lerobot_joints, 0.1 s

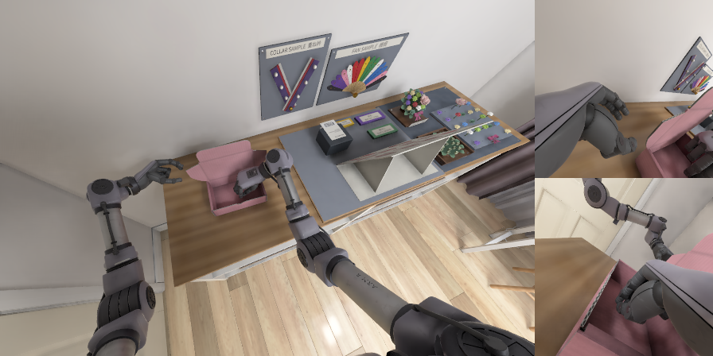R joints 31 -8 76 54 -98 -72, 541 -17 814, -4 39 -92, 1 92 39, 0, tips 15 42 123, 21 52 126, 5 50 125, -12 41 58, -27 38 54. L joints 38 15 71 70 -74 10, 659 189 908, -12 -85 -50, -99 15 -1, 41, tips 15 -19 124, 23 -75 125, 5 -75 125, -11 -40 66, -27 -38 59. Torso joints 554. Base. Camera 222 -21 1490, 46 -15 -87, -32 -95 0
{"right_j1.pos": 31.1, "right_j2.pos": -8.1, "right_j3.pos": 76.2, "right_j4.pos": 53.9, "right_j5.pos": -98.2, "right_j6.pos": -72.3, "right_grip.pos": 0, "right_thumb_x.pos": 14.8, "right_thumb_y.pos": 42.0, "right_thumb_z.pos": 122.8, "right_index_x.pos": 20.9, "right_index_y.pos": 52.4, "right_index_z.pos": 126.1, "right_middle_x.pos": 5.0, "right_middle_y.pos": 49.6, "right_middle_z.pos": 124.7, "right_ring_x.pos": -11.6, "right_ring_y.pos": 41.0, "right_ring_z.pos": 58.4, "right_little_x.pos": -27.3, "right_little_y.pos": 38.3, "right_little_z.pos": 53.7, "left_j1.pos": 37.5, "left_j2.pos": 14.7, "left_j3.pos": 70.8, "left_j4.pos": 70.0, "left_j5.pos": -74.0, "left_j6.pos": 9.6, "left_grip.pos": 43, "left_thumb_x.pos": 14.5, "left_thumb_y.pos": -19.0, "left_thumb_z.pos": 124.1, "left_index_x.pos": 23.0, "left_index_y.pos": -74.9, "left_index_z.pos": 125.4, "left_middle_x.pos": 5.0, "left_middle_y.pos": -75.0, "left_middle_z.pos": 125.2, "left_ring_x.pos": -11.3, "left_ring_y.pos": -40.3, "left_ring_z.pos": 65.8, "left_little_x.pos": -27.0, "left_little_y.pos": -37.6, "left_little_z.pos": 59.4, "t1.pos": 554.3, "forward.pos": 0.0, "left.pos": 0.0, "turn_left.pos": 0.0}

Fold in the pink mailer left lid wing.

{"right_j1.pos": 31.1, "right_j2.pos": -8.2, "right_j3.pos": 76.2, "right_j4.pos": 53.8, "right_j5.pos": -98.2, "right_j6.pos": -72.3, "right_grip.pos": 0, "right_thumb_x.pos": 14.8, "right_thumb_y.pos": 44.1, "right_thumb_z.pos": 122.0, "right_index_x.pos": 20.9, "right_index_y.pos": 50.3, "right_index_z.pos": 124.6, "right_middle_x.pos": 5.0, "right_middle_y.pos": 49.9, "right_middle_z.pos": 124.8, "right_ring_x.pos": -11.5, "right_ring_y.pos": 41.0, "right_ring_z.pos": 60.4, "right_little_x.pos": -27.1, "right_little_y.pos": 38.6, "right_little_z.pos": 53.8, "left_j1.pos": 38.3, "left_j2.pos": 12.8, "left_j3.pos": 68.5, "left_j4.pos": 68.9, "left_j5.pos": -70.5, "left_j6.pos": 11.0, "left_grip.pos": 43, "left_thumb_x.pos": 14.6, "left_thumb_y.pos": -18.6, "left_thumb_z.pos": 124.1, "left_index_x.pos": 22.9, "left_index_y.pos": -75.1, "left_index_z.pos": 125.4, "left_middle_x.pos": 5.0, "left_middle_y.pos": -75.4, "left_middle_z.pos": 124.9, "left_ring_x.pos": -11.4, "left_ring_y.pos": -40.5, "left_ring_z.pos": 66.0, "left_little_x.pos": -27.2, "left_little_y.pos": -37.1, "left_little_z.pos": 59.2, "t1.pos": 554.4, "forward.pos": -0.1, "left.pos": 0.2, "turn_left.pos": 0.0}
